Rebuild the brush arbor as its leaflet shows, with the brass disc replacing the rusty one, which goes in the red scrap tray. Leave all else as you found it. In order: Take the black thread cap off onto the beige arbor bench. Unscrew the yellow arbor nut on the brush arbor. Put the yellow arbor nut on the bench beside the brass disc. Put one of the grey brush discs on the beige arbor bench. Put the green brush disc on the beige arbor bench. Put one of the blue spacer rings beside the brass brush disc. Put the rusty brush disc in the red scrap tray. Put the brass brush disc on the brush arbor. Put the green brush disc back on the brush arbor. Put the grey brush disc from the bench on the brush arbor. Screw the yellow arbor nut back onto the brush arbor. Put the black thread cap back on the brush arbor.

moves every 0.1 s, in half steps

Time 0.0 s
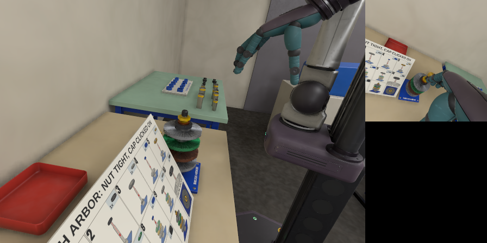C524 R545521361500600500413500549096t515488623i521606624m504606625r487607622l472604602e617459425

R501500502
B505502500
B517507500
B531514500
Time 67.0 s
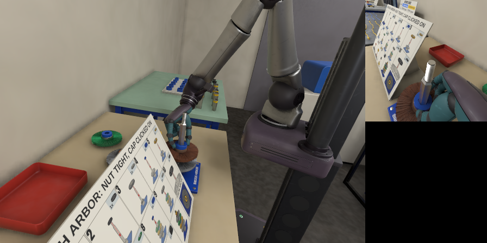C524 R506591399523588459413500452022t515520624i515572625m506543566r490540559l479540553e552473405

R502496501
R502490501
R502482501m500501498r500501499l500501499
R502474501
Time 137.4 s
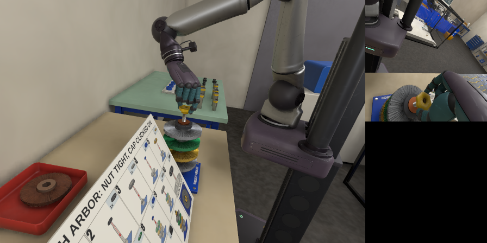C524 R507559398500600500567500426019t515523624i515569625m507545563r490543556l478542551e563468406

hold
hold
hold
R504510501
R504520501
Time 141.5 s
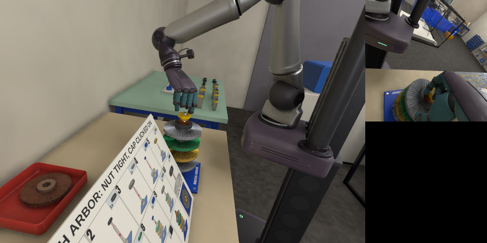C524 R507565406500600500567500426026t515516624i516570624m507544574r490540566l479539560e558470407

R474500445i499508501
R446498457i498508501e468524476
R437500489
R445500524i497495500
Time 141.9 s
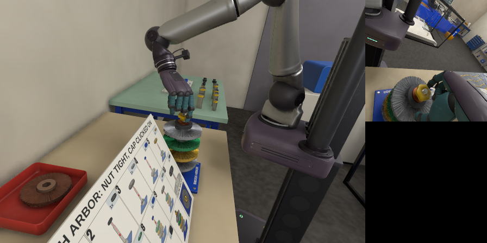C524 R501565399500600500568500427034t515516624i516585626m507544574r490540566l479539560e555472404

R471500552i498492500
R500498565i499491500
R532498560i502489500
R559500547i502491499
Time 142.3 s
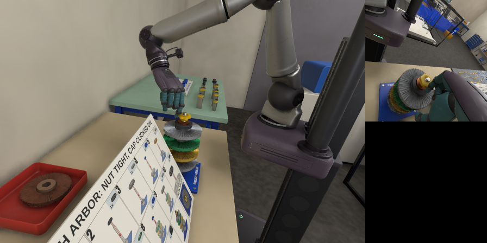C524 R497565406500600500566500425028t515516624i514573625m507544574r490540566l479539560e552473406

R570500511
R560502476i501504500e544478494
R532502451i500506501
R505502438i500509501
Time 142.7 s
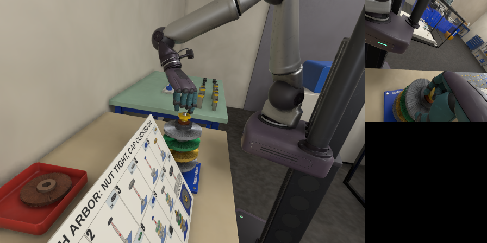C524 R507565406500600499567499426026t515516624i516570624m507544574r490540566l479539560e558470407

R473500443i499510501
R447500455i498511501
R437500489i496501500
R445500524
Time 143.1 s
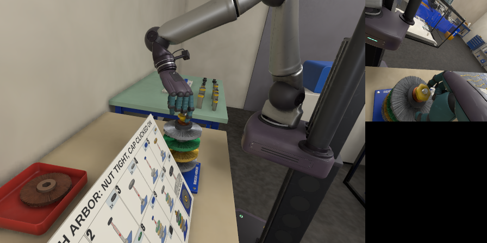C524 R501566399500600500568500426033t515516624i515585626m507544574r490540566l479539560e555472404

R471500552i498495500e471516506
R502498564i500493500e489504512
R532498560i502489500
R560500551502498499500i503485500
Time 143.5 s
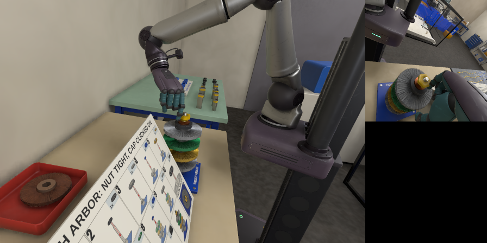C524 R496566404499600499566500425035t515516624i512587625m507544574r490540566l479539560e552474405

R580500531i504484500
R575502487
R535502448i501503501
R507502438i500505500
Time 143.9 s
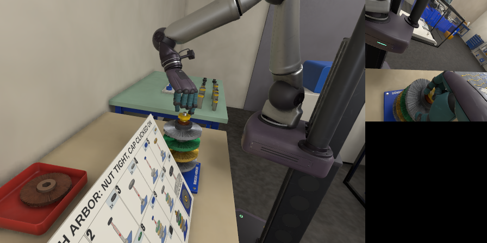C524 R507566406500600500567500426026t515516624i516570625m507544574r490540566l479539560e559470407

R498496444i499508501
R499494454i498508500e510498485
R504494472i497502500
R507494490i498500500
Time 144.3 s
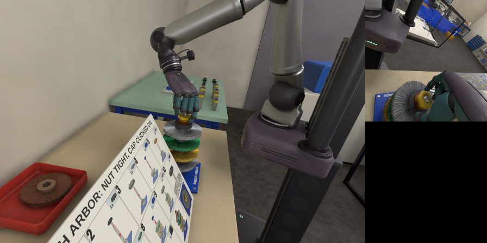C524 R507565398500600500568500426030t515516624i516579625m507544574r490540566l479539560e560470405

Ri499499500
hold
hold
R496502509
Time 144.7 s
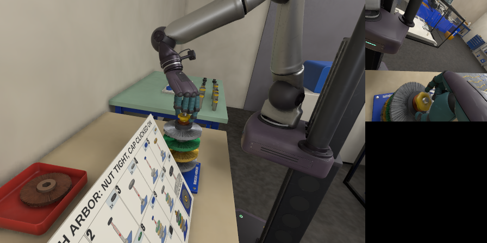C524 R507565398500600500567500426030t515516624i515578625m507544574r490540566l479539560e560469404

R488504516
R468506511
R451504502
R445502510
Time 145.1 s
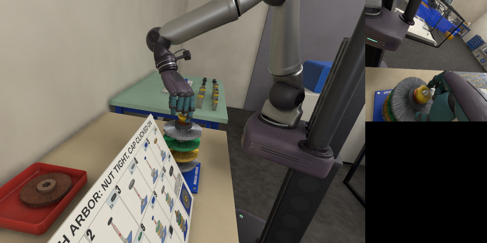C524 R502566399500600500568500426033t515516624i514583625m507544574r490540566l479539560e557471404

R448500528i501494500
R471500552i501492500
R500500565i502491500e489504512
R534500561i503490500
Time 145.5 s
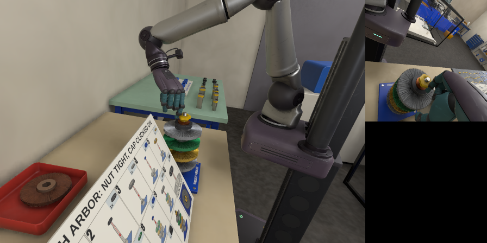C524 R496566406500600500567500426028t515516624i514574625m507544574r490540566l479539560e551474405

R560500543
R566502506i502503500
R557502475i501505500
R532502451i500507500
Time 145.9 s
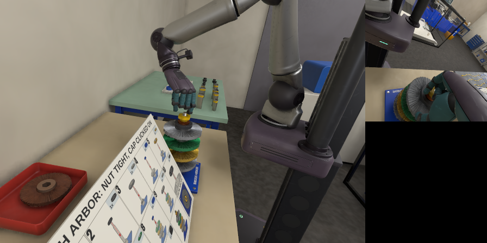C524 R506566407500600500567500426027t515516624i517572625m507544574r490540566l479539560e557471407

R505500438i499508501
R474500445i498508501e486514475
R449500459i497505501
R439500491i497498500
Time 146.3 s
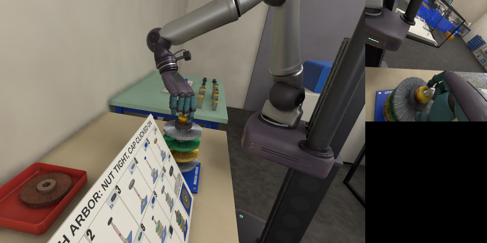C524 R502566399500600500568500427034t515516624i516585626m507544574r490540566l479539560e556471404

R446500524i498494500
R473498549i499493499
R499498563i500491499
R532498560i502489500
